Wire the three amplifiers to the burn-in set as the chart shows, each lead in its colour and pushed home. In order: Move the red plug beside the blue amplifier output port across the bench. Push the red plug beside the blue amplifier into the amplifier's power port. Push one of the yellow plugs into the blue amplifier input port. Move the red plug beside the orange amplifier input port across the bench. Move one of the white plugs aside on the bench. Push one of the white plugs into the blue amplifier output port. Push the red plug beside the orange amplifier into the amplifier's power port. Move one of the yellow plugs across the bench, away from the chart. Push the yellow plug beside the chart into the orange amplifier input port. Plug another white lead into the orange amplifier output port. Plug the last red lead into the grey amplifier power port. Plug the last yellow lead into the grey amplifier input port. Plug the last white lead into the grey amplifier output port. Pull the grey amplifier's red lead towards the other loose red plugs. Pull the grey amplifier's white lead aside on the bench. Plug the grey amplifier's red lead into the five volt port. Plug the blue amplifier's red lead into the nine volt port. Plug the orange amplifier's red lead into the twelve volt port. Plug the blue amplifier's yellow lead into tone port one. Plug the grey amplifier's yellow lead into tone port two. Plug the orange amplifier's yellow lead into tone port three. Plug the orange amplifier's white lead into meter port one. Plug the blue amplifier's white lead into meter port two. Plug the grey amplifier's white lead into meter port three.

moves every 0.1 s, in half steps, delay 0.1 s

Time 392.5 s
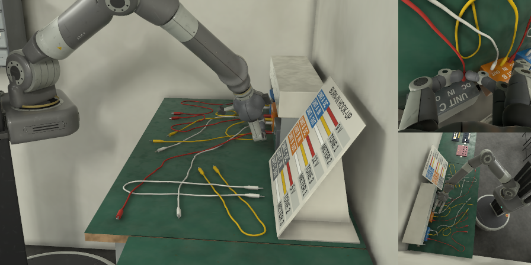C521 R553634605541583538510455589003t500485658i530613667m500512662r470624657e452519546

R512498497
R517498498
R521496496
R522498494
R522498497
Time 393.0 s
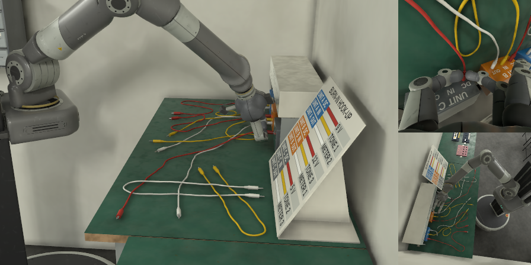C521 R555633605541583538510455589003t500485658i530613667m500512662r470624657e453519546

R518498496
hold
R507498498
R501498498
R498498499
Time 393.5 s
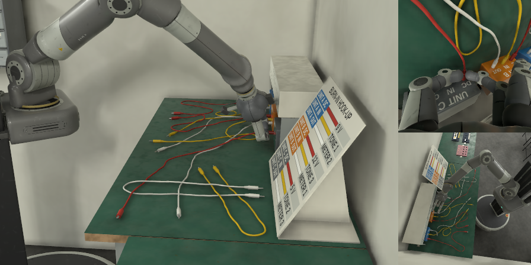C521 R556634605541583538510455589003t500485658i530613667m500512661r470624657e453520546

hold
hold
Rt500509494i500503498m500486492
Rt500500499i500501500m500499500r500501500
Rt500498500m500501500
Rt500497500m500503500
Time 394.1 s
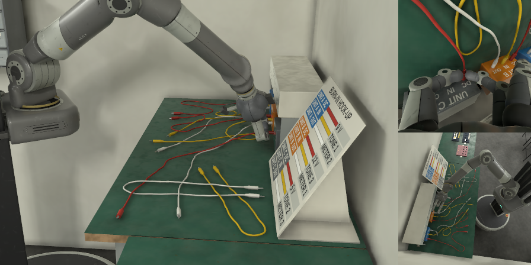C521 R556633605541583538510455589004t500484658i530614666m500511662r470625657e453520546

Rt500496500i500499501m500505500
Rt500494500i500503498m500507499
Rt500497500i500507494m500505499
hold
Ri500505496m500500499
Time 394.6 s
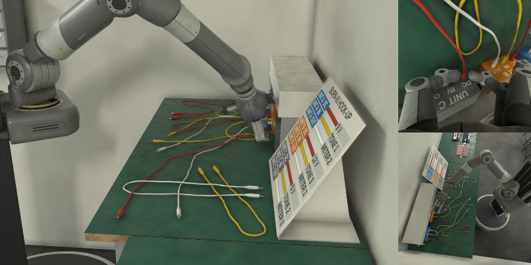C521 R556633605541583538510455589016t500479658i530615665m500518661r470625657e453520546

Ri500506496
Ri500505496
Ri500506495
R493496500i500506495
R482490497
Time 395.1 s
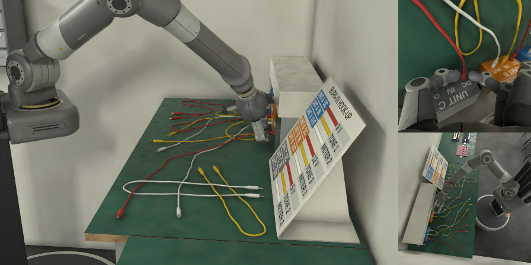C521 R555633605541583538510455589016t500479658i530622660m500518660r470625657e453520546

R469484494500502500500
R454484495500506500500
R446488492499518502500
R451494486497534500500
R459498484497542500500
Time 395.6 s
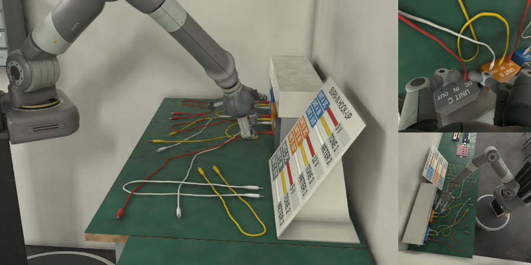C521 R544630603545583533520455587016t500479658i530624658m500518660r470625657e446510548

R468500486497538500500
R477498488497530500500
R478498489497528500500
R478500489496528502500
R479500492496526502500
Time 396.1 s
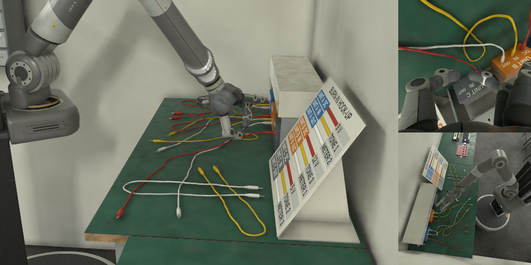C521 R536630598553584515547456577016t500479658i530624658m500518660r470625657e438497570

R482500491497526500500
R483500490497526500500
R484500491496526502500
R484500491496526502500
R484500491497528500500
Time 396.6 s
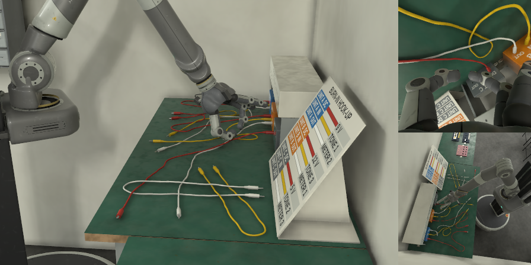C521 R532630595554584501565458563016t500479658i530624658m500518660r470625657e433494590

R484502488496530502500
R484502488496530502500e483514580
R486502489496530502500e485516574
R486502485496536502500e485520576
R483502482496548505500e485530586
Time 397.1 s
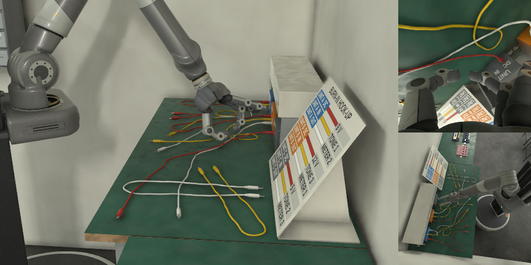C521 R527630591550585484581460542016t500479658i530624658m500518660r470625657e429496610

R481502476495560506500e489542592
R482502474495566506500e498548586
R483502472495566506500e510552570
R486504472497566508500
R490504470498566506500
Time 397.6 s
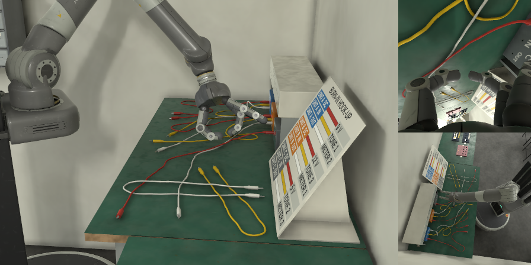C521 R521630583528587459593465490016t500479658i530624658m500518660r470625657e427506630

R491504468500566507500
R490504470501566508500
R491504468502566507500
R492504467502564507500
R494504465504564508500
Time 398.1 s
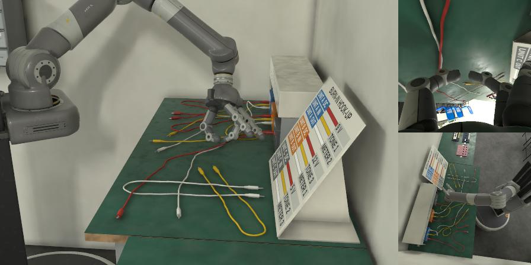C521 R518631575494588453570470435016t500479658i530624658m500518660r470625657e439520635

R494504465505566506500
R495502464506566505500
R495502464508564503500
R495504464508564503500
R495504464508566503500
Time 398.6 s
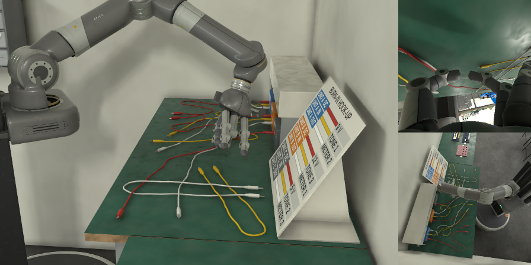C521 R516631565465589471518476405016t500479658i530624658m500518660r470625657e455531624

R495502464508566503500
R495502464509564502500
R496502462508564499500
R496502462508566499500
R495500464508566499500
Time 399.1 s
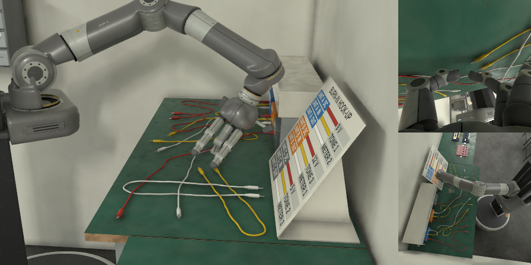C521 R514632556455589504457482411016t500479658i530624658m500518660r470625657e467537606

R496502465507564498500e516510452
R495502466507564498500e512510461
R494502468507560498500
R494500471505552496500
R495500476504544495500
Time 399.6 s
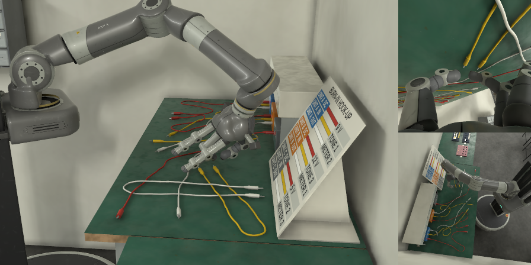C521 R513632547469589534413488451016t500479658i530624658m500518660r470625657e471539593

R498500483504536495500
R498500486502526497500
R497500490501516498500
R498500496500508500500
hold
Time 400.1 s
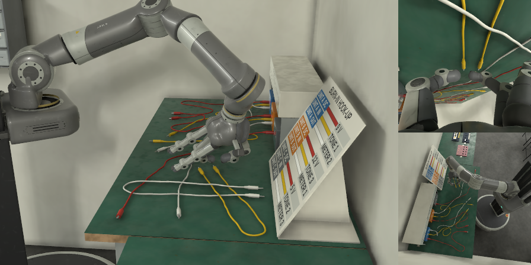C521 R513632544482589542403491476016t500479658i530624658m500518660r470625657e471539590

hold
hold
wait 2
R500508500500496500500
R500516500500494500500
R500522500500494500500
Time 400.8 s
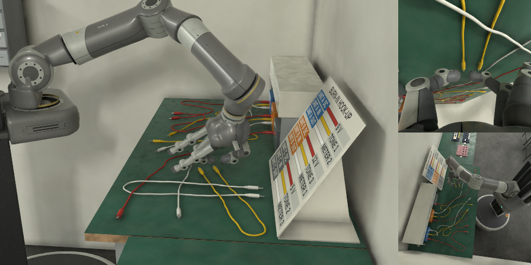C521 R513634544481589542404491475016t500479658i530624658m500518660r470625657e471539590

R498524499500494500500
R498522499
R501518498
R500512500
R500508500
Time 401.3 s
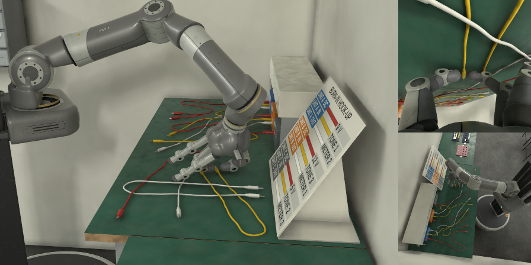C521 R513639543479589541405491471016t500479658i530624658m500518660r470625657e473543589

hold
hold
Rt500500501i500501499
hold
Ri500501498
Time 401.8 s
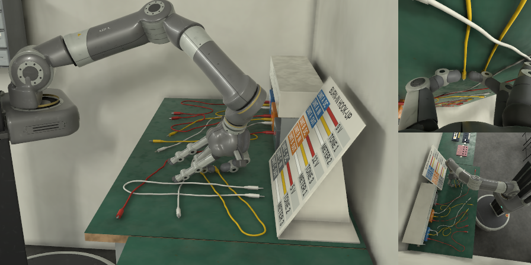C521 R513640544480589541405491471015t500480657i530624657m500518660r470625657e473543590

hold
Ri500503497
Rt500504501i500502497m500495500
hold
Rt500504500i500502498m500495500
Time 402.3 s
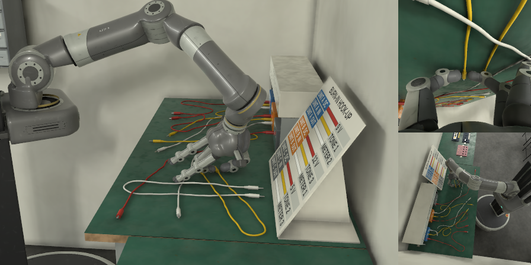C521 R513640544480589541405491472011t500481658i530622659m500516660r470625657e473543590

Rt500504500m500495500
R497504500500498500500t500504500m500495500
Rt500504500m500495500
Rt500499500m500499500
Rt500505497i500502498m500490495r500497503
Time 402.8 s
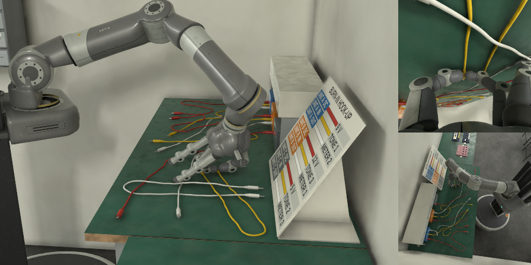C521 R513639543479589541405491471003t500485658i530621660m500511661r470625657e473543590

Rt500512493i500498501m500481488r500493506
Rt500517489i500495504m500474481r500493506
R498502499i500492506r500492506
R500498500i500492506m500474481r500492506
R502494497i500492506r500492506
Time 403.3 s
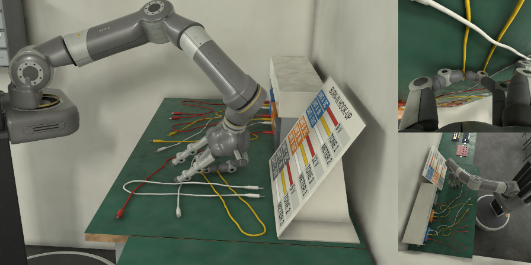C521 R513639543479589540405490471002t500484658i530617664m500510660r470616664e473543590

R506488492t500518488i500493505r500492505
R504484488r500492505
R504482488i500498501m500473481r500492505
R503482492t500517489m500474482r500492505
R502484494t500514491i500502499m500479486r500493504
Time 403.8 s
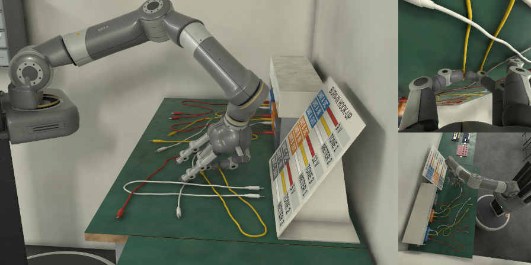C521 R514635541479589541405491471002t500485659i530604673m500510661r470604672e472542587

R501488496t500511494i500502499m500484491r500495503
Rt500510495i500503498m500486492r500498501
Ri500502498
Rt500509494i500502498r500501499
hold
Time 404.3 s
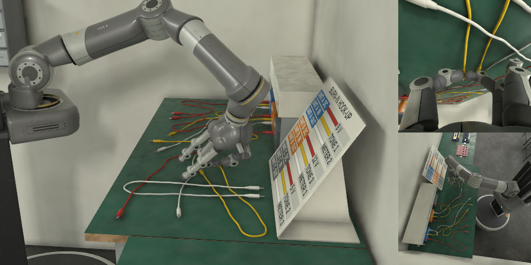C521 R514633540479589541405491471002t500485659i530603674m500510661r470598676e472540586

Ri500506496r500500499
Rr500498500
R500500503500498500500r500497501
R501498508500490500500
R502496514499480502500
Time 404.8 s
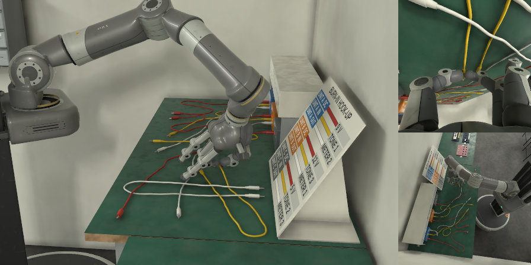C521 R514633540479589541405491469002t500485659i530602674m500510661r470596675e472540586

R502494521497472500500
R504494531497464500500
R507492538499454502500t500510493m500484490r500499500
R506492542497444500500t500509494m500485491e494494535
R505494546497440500500t500511493m500483489e490494547
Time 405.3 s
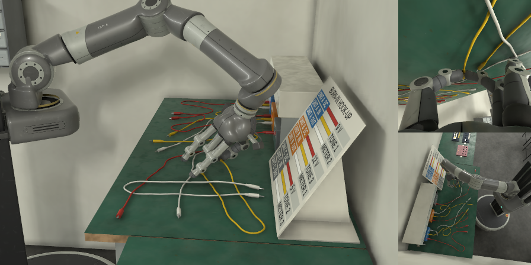C521 R515632548466589529422490438002t500485659i530603674m500510661r470595676e471539591

R503494550497438500500t500513492m500480487e487492550
R504494548497436500500t500514490m500478485
R502496547498436499500t500516489m500476483
R500496547498436499500t500517488m500473481
R497496548498438499500t500518488m500472480
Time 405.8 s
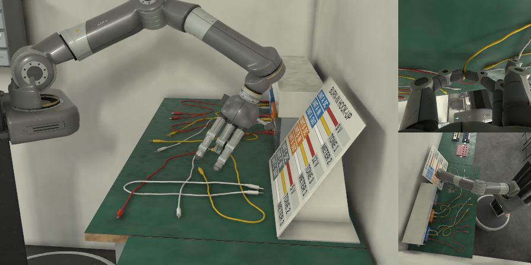C521 R515631560456590502472489405002t500485659i530603674m500510661r470595676e466535605

R496494545498438499500
R493494542497436500500t500518487
R492496541498436499500
R491498538498436499500
R490496533497436498500
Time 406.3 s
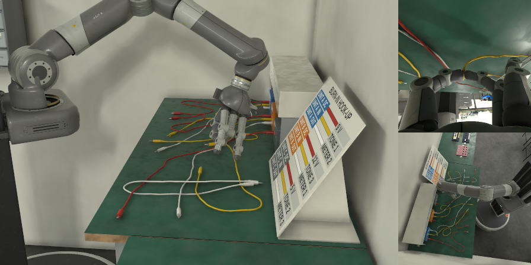C521 R514630572464590476533488406001t500485659i530603674m500510661r470595676e456527620

R490496530498438499500
R488496526498438499500e445462533
R490496520498438499500
R494496518498436499500
R498496513498436499500
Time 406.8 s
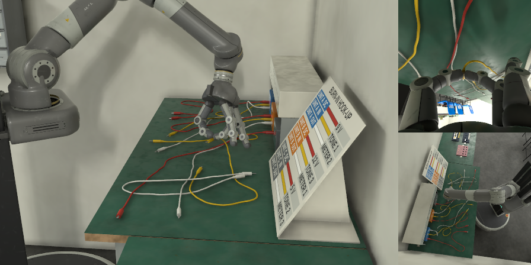C521 R512629579486590459581486443001t500485659i530603674m500510661r470595676e441516629

R499498512500438497500
R503498510501438498500
R507496508500436500500
R511496508500436497500
R514496511500438497500
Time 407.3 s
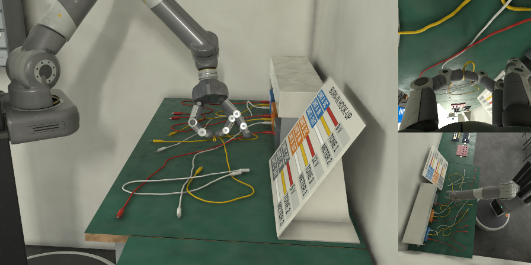C521 R514628581514590459599486502001t500485659i530603674m500510661r470595676e430504626

R518496513501438498500
R522496511501438498500
R525496514501436498500
R527496520501436498500
R528498523503440500500e508482433
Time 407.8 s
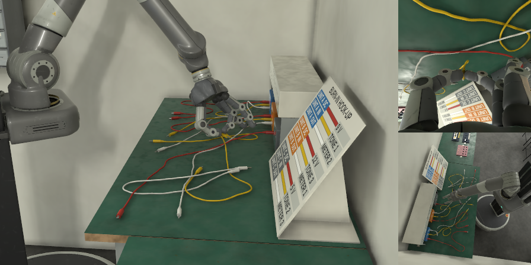C521 R520627586536590475579485559001t500485659i530603674m500510661r470595676e426495613

R526498522503444500500e511488438
R525498524501446498500e514490435
R522498524503450500500e515494431
R519498524503452500500e516498429
R526498525503454500500e524504428
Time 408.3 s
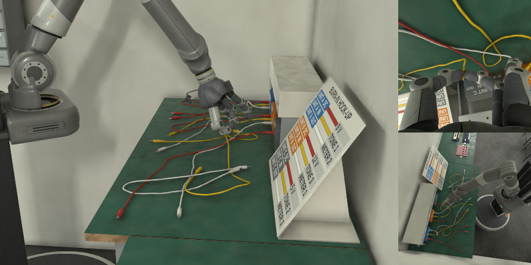C521 R527627593544590497538484591001t500485660i530603674m500510661r470595676e429492596

R547500520503460500500
R563508513503470500500
R568518503504484501500
R561522496
R546526495
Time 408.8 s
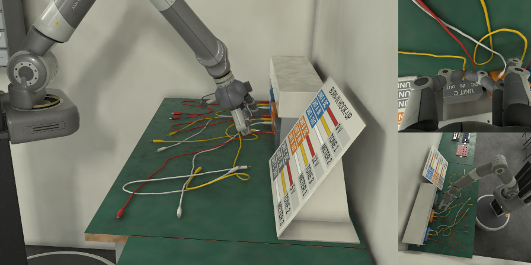C521 R542629597543590511511483598001t500485660i530603674m500510661r470595676e440498581

R530526497m500474480r500499501
R517518498t500516489m500476483
R507508498t500513491i500503498m500481487r500497502
Rt500509494m500486491r500496501
Ri500504497r500499500
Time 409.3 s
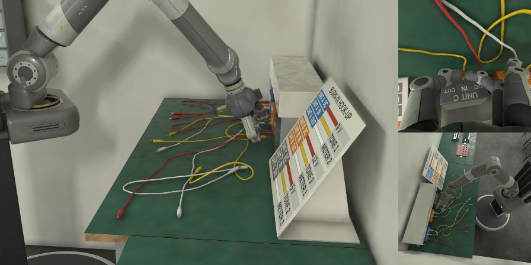C521 R548634596543590511511483598001t500485659i530602674m500510661r470593677e447504580

Ri500505497
hold
Ri500506496r500502499
hold
hold
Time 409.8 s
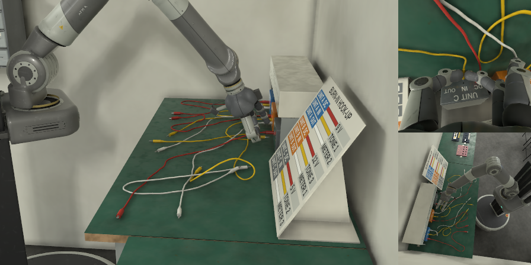C521 R548634596543590511511482598002t500485659i530605672m500510662r470593677e447504579

hold
hold
hold
hold
R504500501
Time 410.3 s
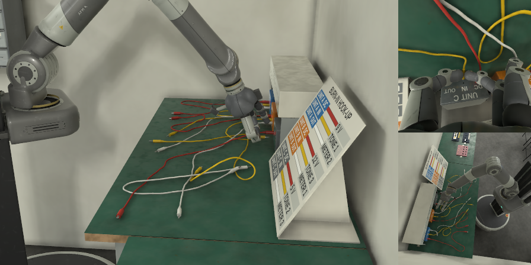C521 R548634596543590511511482598002t500485659i530603673m500510662r470594676e447504580

R509498502
R510498500
R510498500
R510498500
R510500500
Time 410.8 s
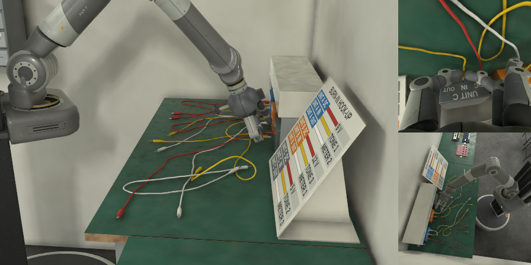C521 R550634596543590511512482598002t500485659i530603673m500510662r470594676e448505580

R507500500
R506500499
R506502499
R504504501
R504502501
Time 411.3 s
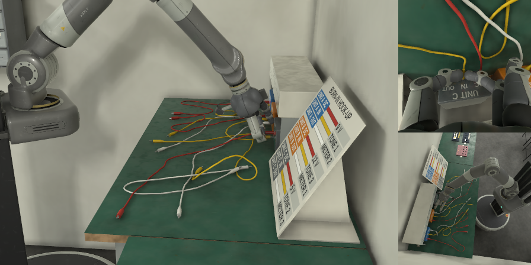C521 R552634596543590511511483598002t500485659i530603673m500510661r470594676e449506580

R506500499
R508500499
R511498498t500511493m500483489r500501500
R513498500t500513492m500481487
R514498498t500514490m500478484
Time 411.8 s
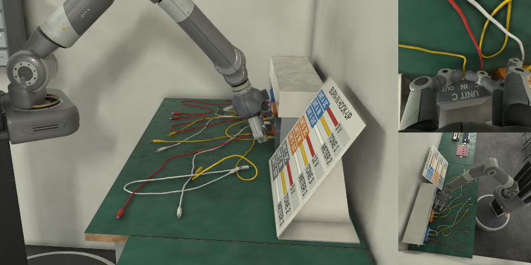C521 R553634596542590511512483598002t500485659i530603673m500510661r470594676e450507580

Rt500516489m500476482
Rt500517488m500474480
Rt500518487m500473479
hold
hold
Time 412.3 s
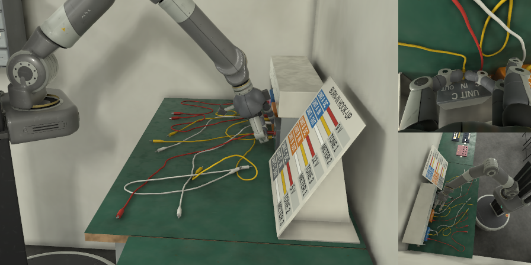C521 R554634596542590511512483598002t500485659i530603673m500510661r470595676e451507580

hold
hold
hold
hold
R506496499
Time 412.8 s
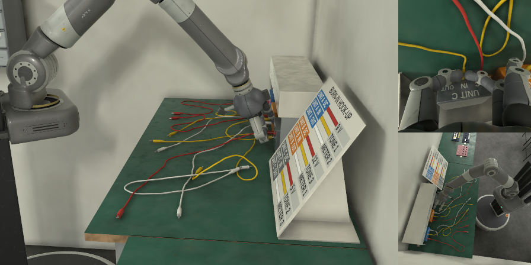C521 R554634596542590511512483598002t500485659i530603673m500510661r470595676e451507580

R503496500
R501496498
R500496500
Rt500515489i500504498m500477483r500498501
R503498500t500512492i500502499m500482488r500495502
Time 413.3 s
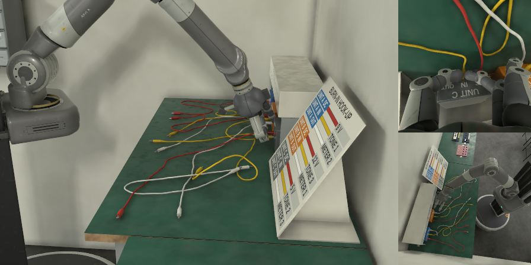C521 R554634596543590511511483598001t500485659i530603673m500510661r470595676e450507580

R506498499t500509494i500502499m500486491r500496502
Rt500511493i500501499m500483489r500499500
Rt500513492i500501499m500481487r500502499
Rt500514491i500503498m500478485r500503499
Rt500516489m500476483
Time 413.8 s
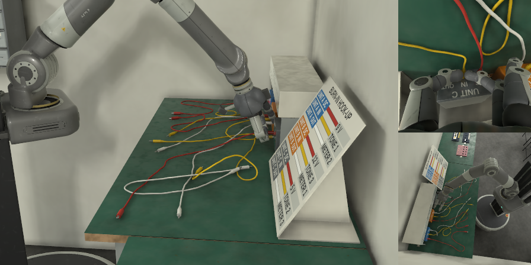C521 R554633596542590511512482598002t500485659i530603674m500510661r470592677e450507580

Rt500518488m500474481
Rt500518487m500473479
hold
Rt500514491i500502499m500478485
R503498500t500505497i500501500m500492496
R500500500t500499500m500501500
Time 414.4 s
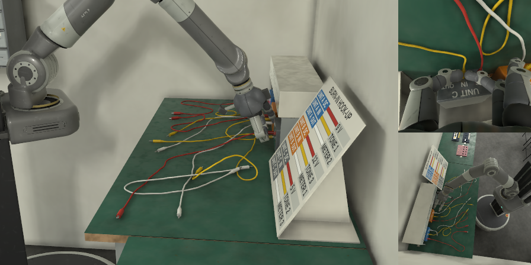C521 R554633596543590511512483598001t500485659i530605672m500510661r470594677e450507580

R497504500506500499500t500498500i500499501m500502500
R496508499514500498500t500496500m500504500
R494512498522500497500t500495500m500505500
R493512500528500496500t500493499i500510493m500508499r500515492e501518408
R493510500525498496500t500496499m500506499r500520488e501522413
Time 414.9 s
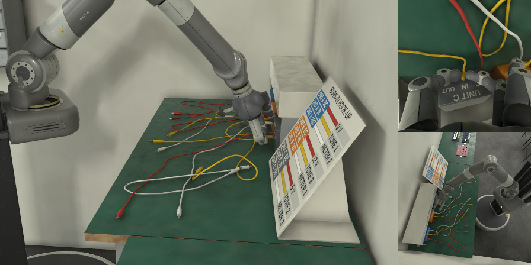C521 R553635596544588519511473596008t500481659i530605672m500513661r470594677e451508570

R494508501518498496500t500500499i500510493r500520487e500520427
R500502500512500497500i500509493r500515489e499514454
R500500500i500508493r500512491
Ri500506495m500499500
Ri500505496
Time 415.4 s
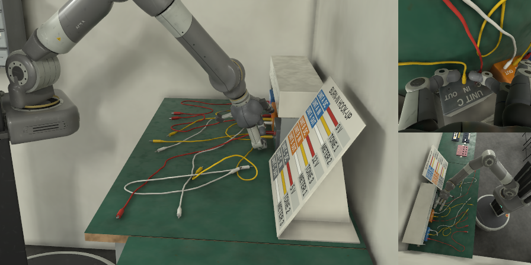C521 R553636596546583532510459591016t500479658i530619662m500519660r470620660e450512556

Rr500502499
Ri500504496
Rt500504500i500503497m500495500
Rt500505500
Rt500505500m500494500
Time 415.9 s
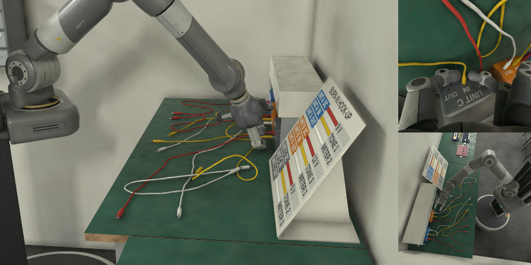C521 R552636596546583532510459591011t500481658i530621660m500516660r470625657e450512555

Rt500504500m500494500
Rt500504500m500494500
Rt500502498i500503497m500494497
Rt500509494i500499500m500484490r500496503
Rt500516490i500496503m500475482r500493506
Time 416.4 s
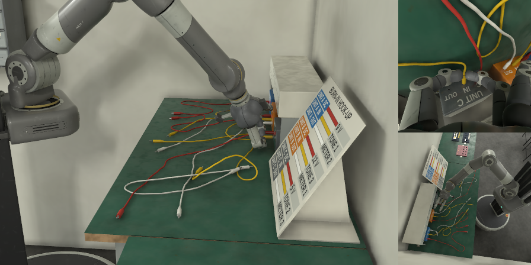C521 R552636596546583532510459591002t500485658i530621661m500511661r470624657e450512556

Rt500517489i500494505m500474481r500493506
R503500500t500516490i500495504r500492506
R507500498i500496503r500492506
R510498497t500515491i500496502r500492506
R515496496i500497502m500474483r500492505
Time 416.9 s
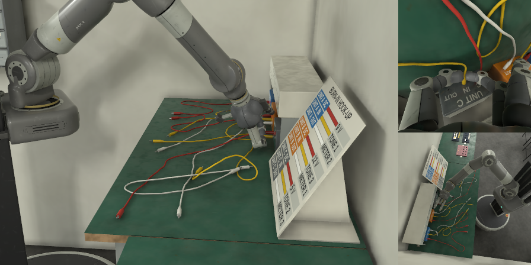C521 R553636596546583532510459591000t500487656i530611668m500510659r470613667e451512556

R518496496i500498501r500492505
R522496494498500499500i500495503
R525496494i500496503r500494503
R526496495i500496502
hold
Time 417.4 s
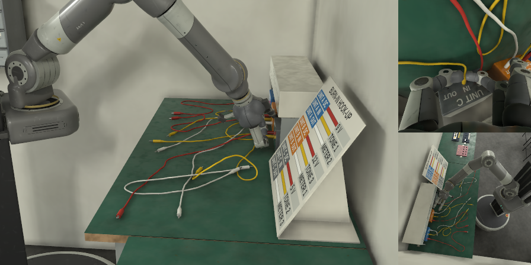C521 R554636596546583532510459591000t500487656i530605672m500510659r470602673e452513556

Ri500501499r500496502
R511496496i500498501r500496502
R502496497i500496502r500496502
hold
R504498498
